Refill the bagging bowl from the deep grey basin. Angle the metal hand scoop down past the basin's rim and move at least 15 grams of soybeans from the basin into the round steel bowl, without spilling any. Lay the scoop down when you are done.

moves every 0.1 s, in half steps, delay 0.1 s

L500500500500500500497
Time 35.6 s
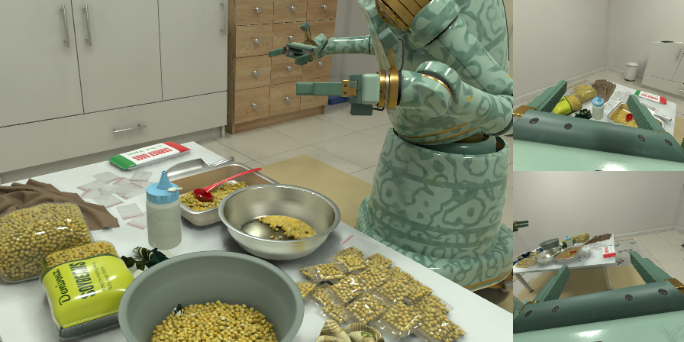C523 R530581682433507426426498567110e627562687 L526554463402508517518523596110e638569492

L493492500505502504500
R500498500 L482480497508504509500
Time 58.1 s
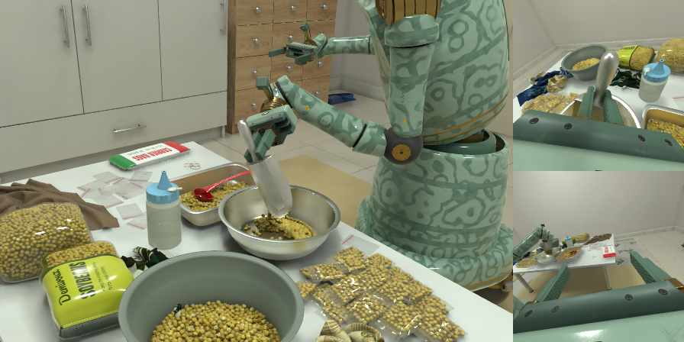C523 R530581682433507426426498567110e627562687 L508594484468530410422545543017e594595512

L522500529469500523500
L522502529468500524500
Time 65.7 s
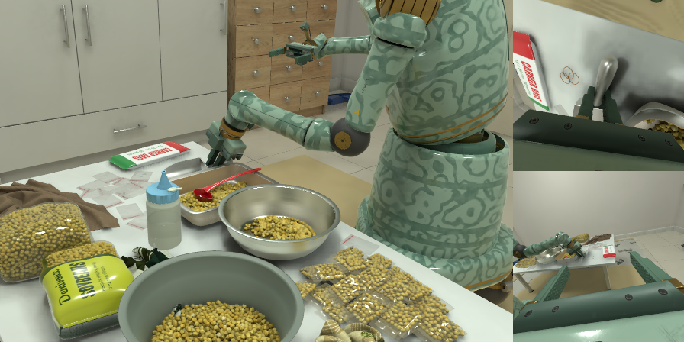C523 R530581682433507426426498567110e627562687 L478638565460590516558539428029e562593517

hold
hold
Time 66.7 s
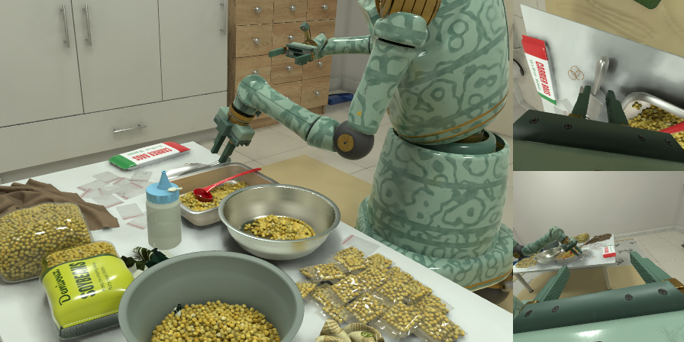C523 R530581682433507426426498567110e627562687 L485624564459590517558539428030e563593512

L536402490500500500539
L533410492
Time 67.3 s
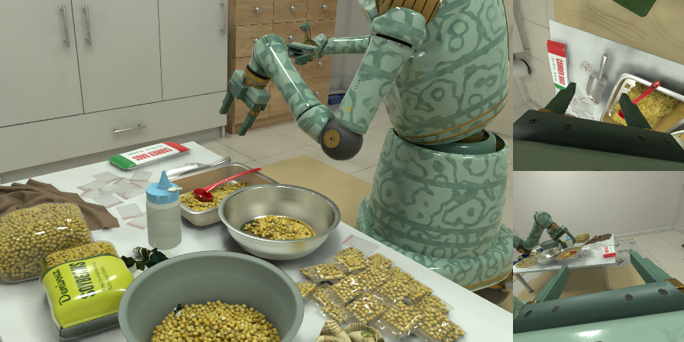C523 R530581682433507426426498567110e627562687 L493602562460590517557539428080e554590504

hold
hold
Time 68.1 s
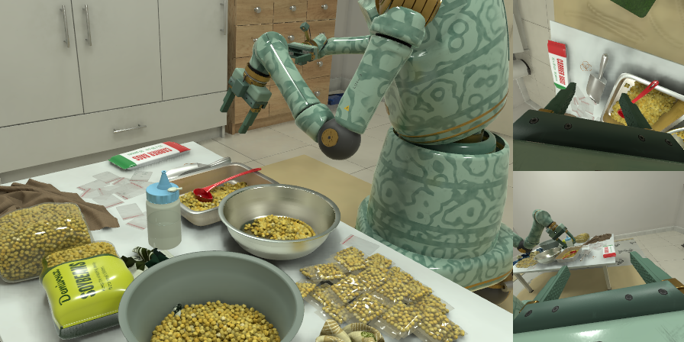C523 R530581682433507426426498567110e627562687 L493602562460590517557539428080e553590504

done
